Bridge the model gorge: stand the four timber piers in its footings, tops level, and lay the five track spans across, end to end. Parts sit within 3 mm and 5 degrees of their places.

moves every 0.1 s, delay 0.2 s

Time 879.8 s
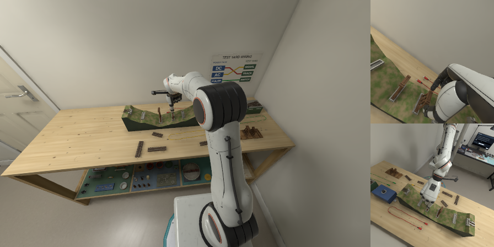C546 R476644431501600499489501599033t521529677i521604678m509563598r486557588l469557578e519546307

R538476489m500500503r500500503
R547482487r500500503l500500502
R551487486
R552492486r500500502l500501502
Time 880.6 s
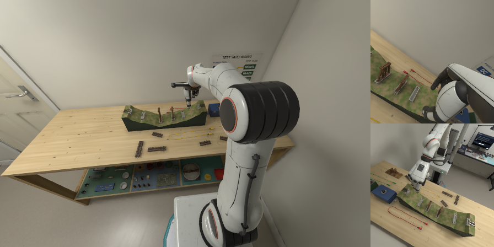C546 R509630423500600500489500599034t521528677i521605678m509562605r486557594l470556584e532537291

R553500486
R552500485
R552502485
R551503486500500500500
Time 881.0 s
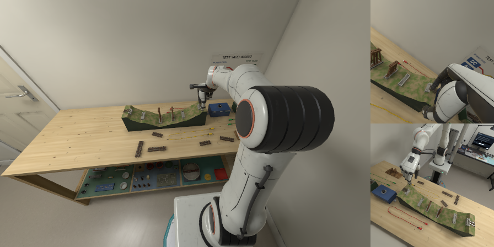C546 R532630417500600500489500599034t521528677i521605678m509562605r486557594l470556585e537536285

R551504486
R551505486
R552506486
R551507486
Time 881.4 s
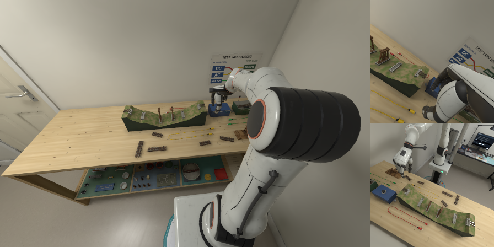C546 R554631411499600500489500599034t521528677i521605678m509562605r486557594l470556585e540535283

R551507486
R550509486500500499500
R551511486
R549513487
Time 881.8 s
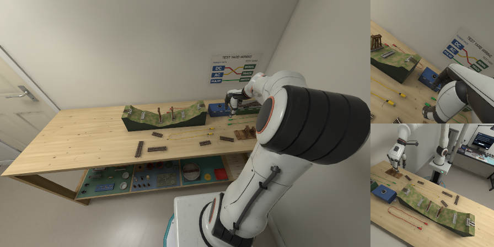C546 R576634405499600500489500599034t521528677i521605678m509562605r486557594l470556585e545536285

R550515487
R547519487
R544523487
R532524491
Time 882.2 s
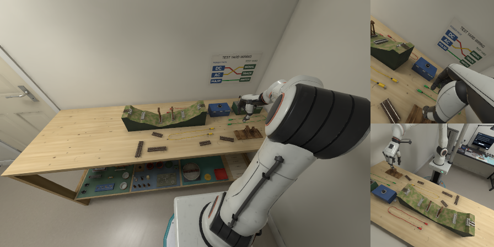C546 R598641400499600500488500599034t521528677i521605678m509562605r486557594l470556585e553539289

R519525494
R508521497
R502515499
R500508499
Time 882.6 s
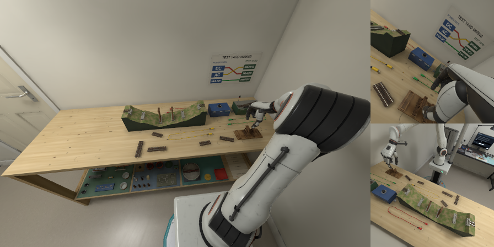C546 R610651397499600500488500599034t521528677i521605678m509562605r486557594l470556585e560542294

R499502499
hold
hold
hold
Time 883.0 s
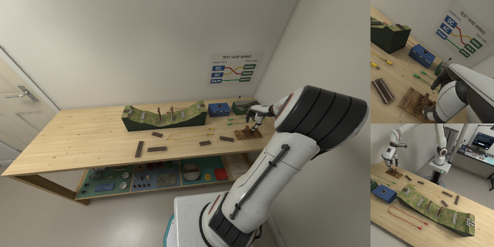C546 R610655397500600500489500599034t521528677i521605678m509562605r486557594l470556585e560542294

hold
R499499499
R498499499
hold
R498499500
hold
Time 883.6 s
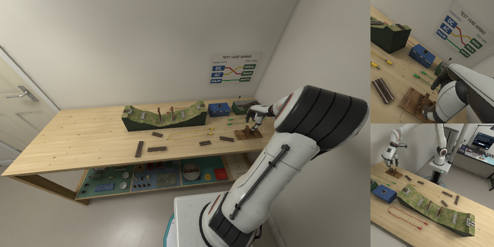C546 R610655397500600500489500599034t521528677i521605678m509562605r486557594l470556585e560542294

hold
R500499499
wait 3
R500504499
R500510499
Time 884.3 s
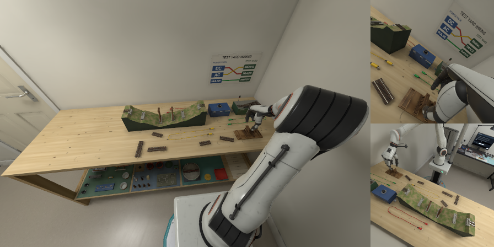C546 R610655397500600500489500599034t521528677i521605678m509562605r486557594l470556585e560542294

R500513499
R500512500t500502500i500498500
R500511500t500506499i500494499m500500499r500500499l500500499
R499510499t500503500i500497500m500500501r499500500l501500500
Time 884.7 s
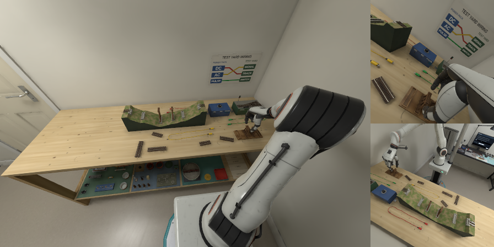C546 R610660397500600500488500599034t521528677i521605678m509562605r486557594l470556585e562543296

R499505499i500499500m500500501
R500501499t500499500l500500501
hold
Rt501503500i500496500r501500500
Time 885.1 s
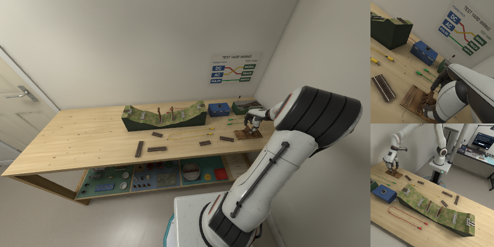C546 R610663397500600500489500599030t521531677i522603678m509561606r485557594l469556585e562544297

Rt500509500i499491500
Rt500502500i500497500l501500500
Rt500506499i500494499m500500498r500500498l501500498
Rt501509498i502490498m500499495r500500496l501500496
Rt501510498i501490498r500500496
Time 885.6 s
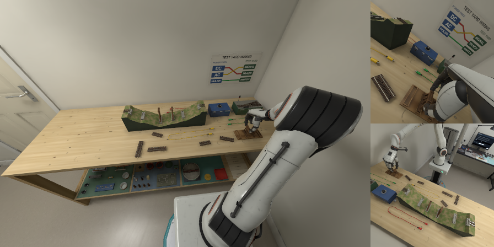C546 R610663397500600500489500599023t521535677i522598678m509562605r486557594l470556584e562544297

Rt501511498i501490498m500500495r500500496l501501496
Rm500500495r500500496l501501496
Rm500500495r499500496
Rm500500496r499501496l500501497
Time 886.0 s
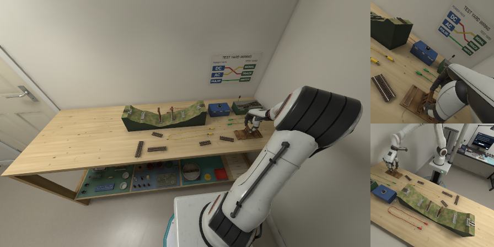C546 R610663397500600500489500599021t522537677i522597678m509561598r486557588l471557579e562544297

Rm500500496r500501496l500501497
R499498499m500500496r500501496l500501497
R499490499m500501496r500501496l500501497
R498480500
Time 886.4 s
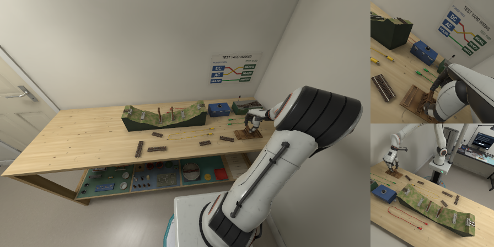C546 R610662397500600500489500599021t522537677i522597678m509561593r486558583l470558575e562544297

R494467501m500502498r499502498l500501498
R486458503
R476455507
R467458510m500501499r500502499
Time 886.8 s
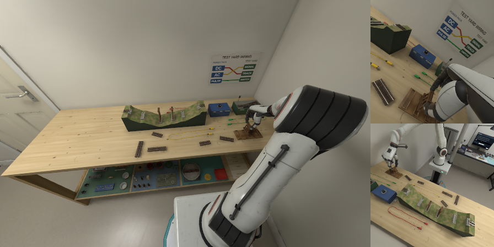C546 R607650398500600501489499599022t522537677i522597678m509563589r486559580l469559572e557541292

R460464512
R456468513
R453474514
R452477515
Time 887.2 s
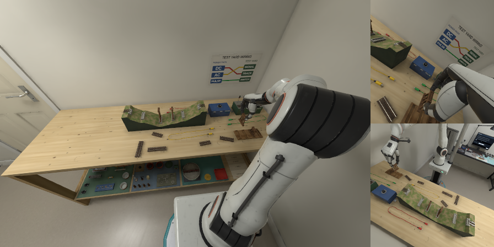C546 R591634403500600500489500599023t522537677i522597678m509564589r486561579l469559572e549537287

R451481515
R450482515
R449485515
R449487515
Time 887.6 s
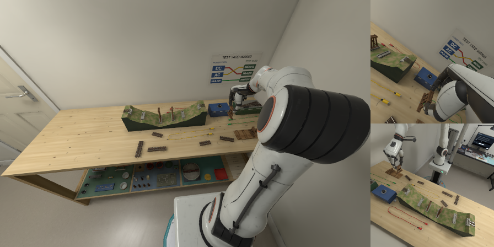C546 R570626410501600500489500599023t522537677i522597678m509564589r486561579l469559572e543536284

R448489516500500501500
R448491516
R447494516
R447495516
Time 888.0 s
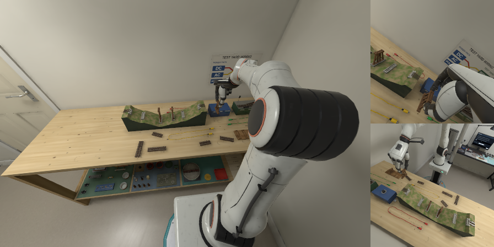C546 R548621417500600499489501599023t522537677i522597678m509564589r486561579l469559572e539536285

R447497515
R448499515
R449502516
R449505516
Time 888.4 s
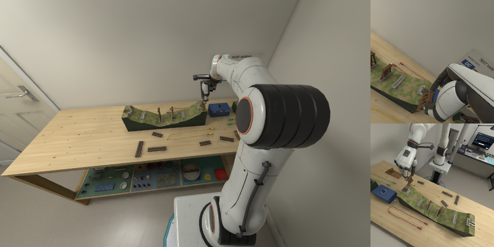C546 R525620424501600499489501599023t522537677i522597678m509564588r486561579l469559572e535537290

R448509515
R451514514
R460525512
R469534510
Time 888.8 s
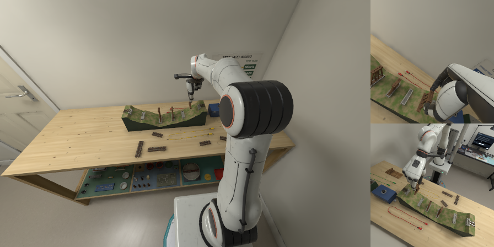C546 R503624431501600499489501599023t522537677i522597678m509564588r486561579l469559572e529540299

R484535504
R496530500
R502522499
R503515499
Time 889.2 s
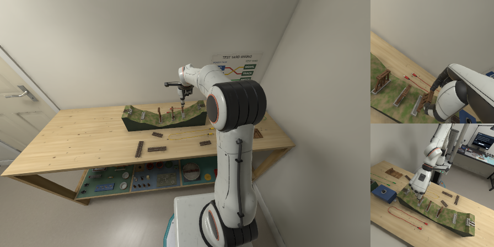C546 R494639434501600499489501599023t522537677i522597678m509564588r486561579l469559572e526544305

R502508499
hold
hold
R501499498
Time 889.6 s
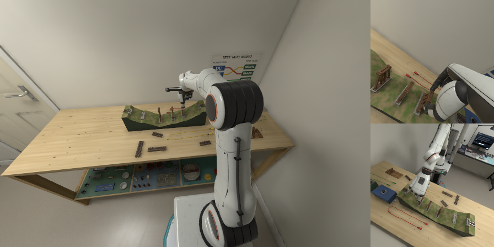C546 R494643434500600499489501599023t522537677i522597678m509564588r486561579l469559572e526544306

hold
R501499499
hold
hold
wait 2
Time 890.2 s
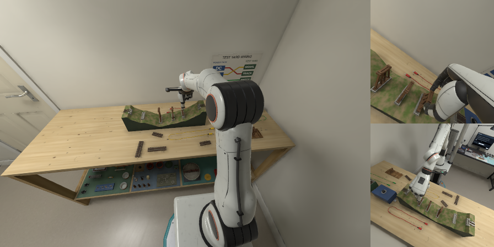C546 R495643434500600500489500599023t522537677i522597678m509564588r486561579l469559572e526544306

hold
R502499499
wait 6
R501500498
R502502497503500500500
R502503496505500501500
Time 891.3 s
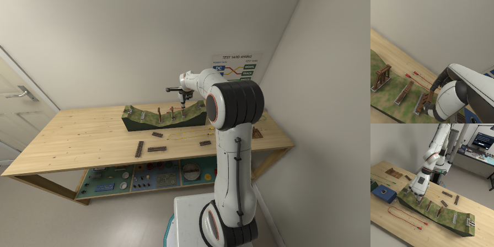C546 R495643434500600500489500599023t522537677i522597678m509564588r486561579l469559572e526544306

R502503495505500501500
R502503496
R501503498501500500500
R501503499
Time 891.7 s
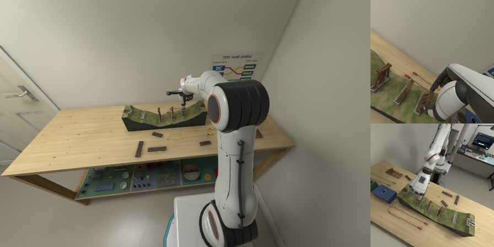C546 R495645433499600506489494599023t522537677i522597678m509564588r486561579l469559572e526543304

R501503498
R501502499499501500500
R500502502496500500500
R500503503495500499500
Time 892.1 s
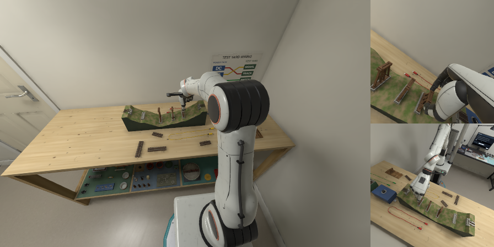C546 R496646433499600505489495599023t522537677i522597678m509564588r486561579l469559572e526543304

R500503503496500499500
R500502501498500500500
hold
R501499499
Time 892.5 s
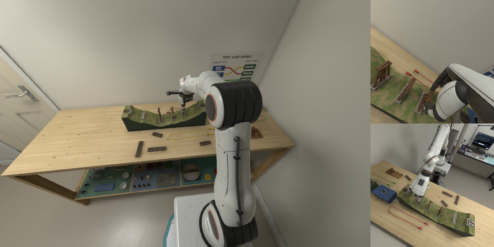C546 R495648434500600499489501599023t522537677i522597678m509564588r486561579l469559572e526545308

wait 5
Rt501510498
R501499499t500505499i500495499
Rt500499500i500501500
R501498499
Rt500498500i500502500
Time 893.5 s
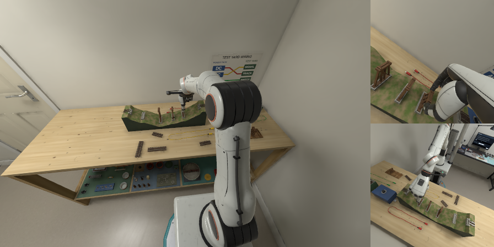C546 R495648434500600500489501599023t521536677i521597678m509564588r486561579l469559572e526545308

Rt500498500i500502500
Rt500497500i500502500
R501498499m500499503r500499502l500499502
R501491499t500494500i500505500m500498509r500498506l500498505
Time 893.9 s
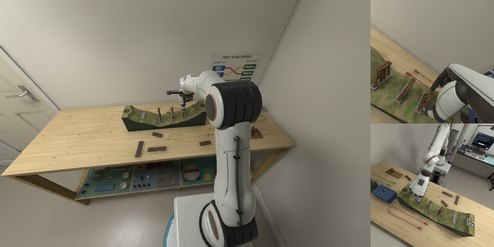C546 R495648434500600499489501599028t521533677i521600678m509564588r486561579l469559572e526545308

R502482499m500497511r500498505
R507473497m500499510r500498509l501498507
R515471494t500499500m500500507l501500505
R530474491m500501505r500499507l500501504
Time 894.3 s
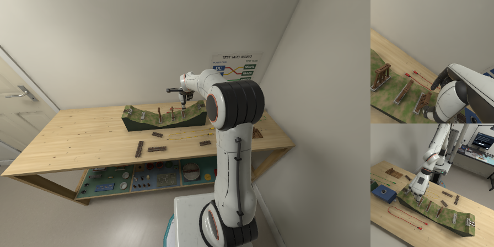C546 R497641433500600500489500599034t521528677i521605678m509561600r486558586l469557578e527543305

R545479487r500500503l500500502
R552486485r500500502l500499502
R554491485
R553495485l501499501
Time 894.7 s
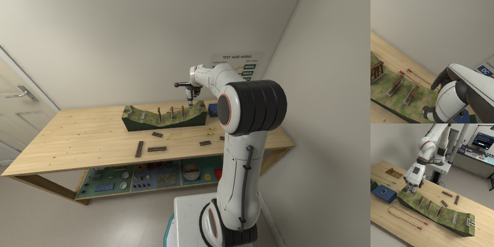C546 R513632429500600500489500599035t521528677i521606678m509562605r486557593l469556583e532539297

R553497485l501499501
R553499484
R554500484
R553502484
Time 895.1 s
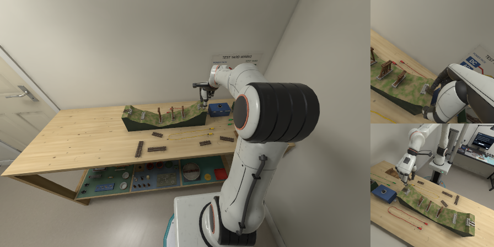C546 R536631422499600500489500599035t521528677i521606678m509562605r486557593l470555584e537537291

R554503484
R553504485500500499500
R552505485
R552507484
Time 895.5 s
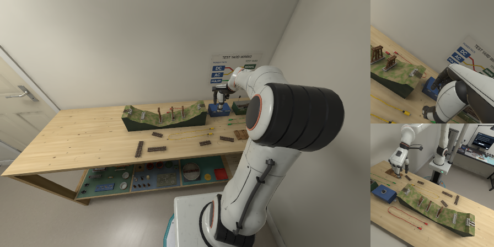C546 R559632416499600500489500599035t521528677i521606678m509562605r486557593l470555584e542537288

R553508484
R552509485
R552510485
R552512485
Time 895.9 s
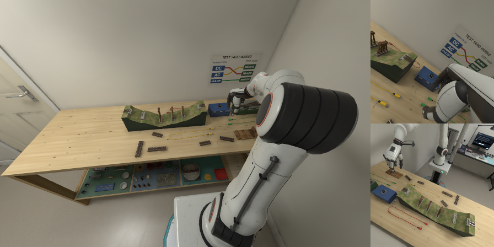C546 R581636410499600500489499599035t521528677i521606678m509562605r486557593l470555584e547538289

R551513485
R550516485
R549517486
R547522486500499499500
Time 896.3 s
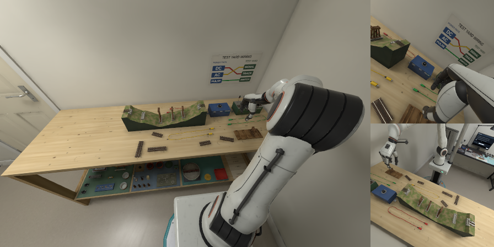C546 R604642404499600500489500599035t521528677i521606678m509562605r486557593l470555584e556541293

R542525487
R529526491
R517525494
R507520497
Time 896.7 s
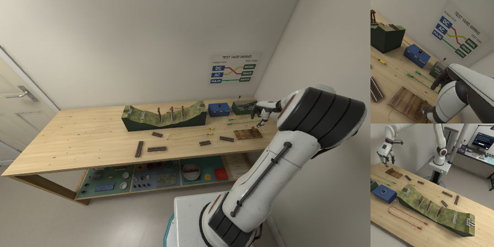C546 R621652399499600500488500599035t521528677i521606678m509562605r486557593l470555584e566546298

R501514498
R499507499
hold
hold
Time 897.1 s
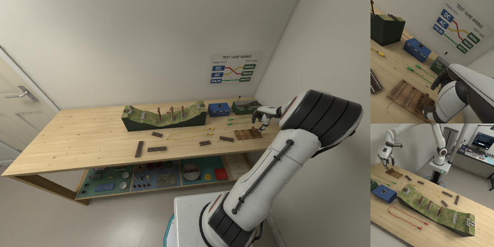C546 R623659398500600500488500599035t521528677i521606678m509562605r486557593l470555584e569548299

hold
hold
hold
R497499500
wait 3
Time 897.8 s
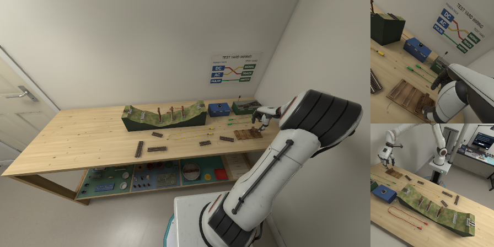C546 R623659398500600500488500599035t521528677i521606678m509562605r486557593l470555584e568548299

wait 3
R499504499
R499509499
R500512499
R500512499t500503500i500496500
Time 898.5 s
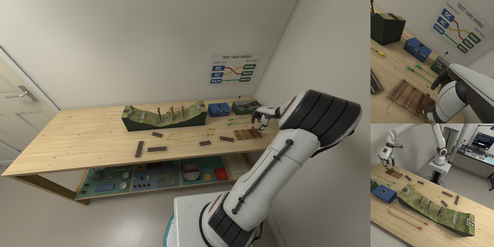C546 R623661398500600500488500599035t521528677i521606678m509562605r486557593l470555584e569548300

R500512499500501500500t500504499i500495499
R499510499t500502500i500497500
R499504500t500501500
hold
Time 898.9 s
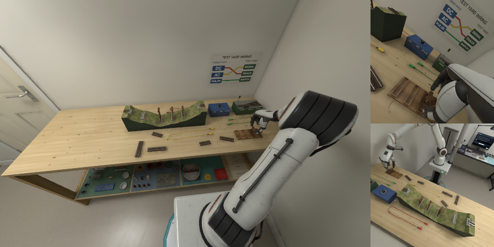C546 R623667398500600500489500599030t521531676i521602678m509562605r486557593l470555584e570550301

hold
Rt500502500i500496499
Rt500508500i500493499
Rt500511500i500494500
Rt500504500
Rt500500499i500498499
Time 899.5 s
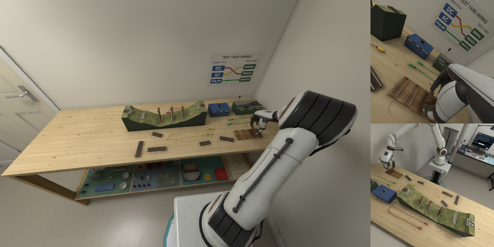C546 R623667398500600500489500599024t521535677i522598678m509562605r486557593l470555584e570550302

Rt501503498i501493498m500500497r500500497l500501498
Rt501508498i501491498m500499495r500500496l501501496
Rm500500495r500500496
Rt501509499m500500495r500500496l501501496
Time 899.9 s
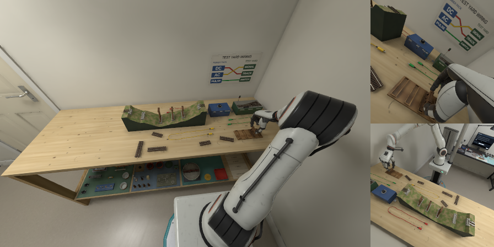C546 R623667398500600500489500599023t521535676i522597678m509562603r486557592l470556583e570550302

Ri501492498m500500496r500500496l501501497
Ri501491498m500500496r500501496l501501497
Rm500500496r500501496l500501497
Rt501509498m500500496r499501496l500501497
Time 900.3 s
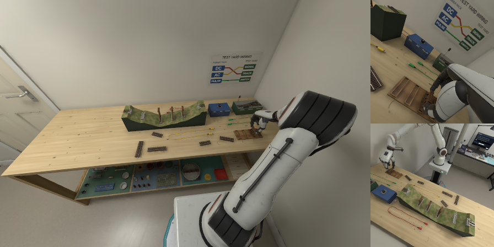C546 R623667398500600500489500599022t521536676i522597678m509562597r486557587l470557578e570550302

R499498499m500500496r499501496l500501497
R499490499
R498480499m500501497r500502498l500501498
R490467500
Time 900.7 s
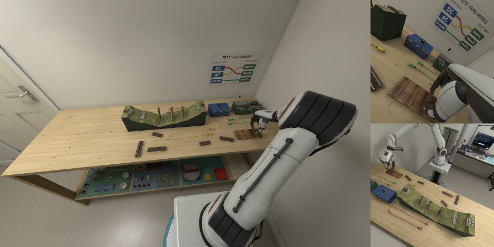C546 R623667398500600500489500599022t522536676i522597678m509562592r486558582l470559574e570549301

R480460502m500502498r500502498
R467459504
R458465505
R452469505
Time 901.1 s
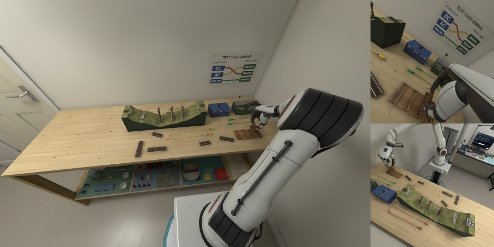C546 R617652399500600501489499599023t522536676i522597678m509564589r486560580l469560572e562543296

R450473506
R449477506
R447479506
R447482506
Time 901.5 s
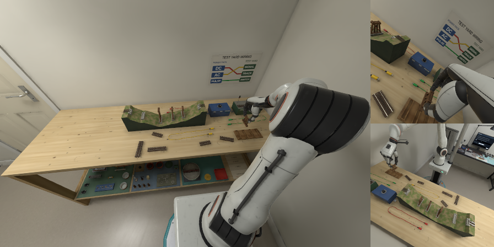C546 R597640402501600500489500599023t522536676i522597678m509564589r486561579l469560572e550538288

R446484507
R446485507
R446487506
R446487506
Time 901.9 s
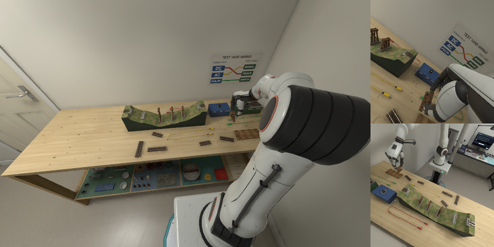C546 R574633405501600500489500599023t522536676i522597678m509564589r486561579l469560572e542535282

R446488506
R446490506
R446491507
R445492507
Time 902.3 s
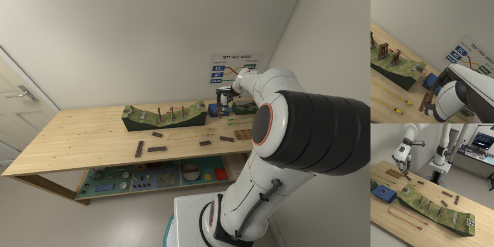C546 R550628408501600500489500599023t522536676i522597678m509564588r486561579l469560572e538534278

R444492506
R445493506500500501500
R445494507
R445495506
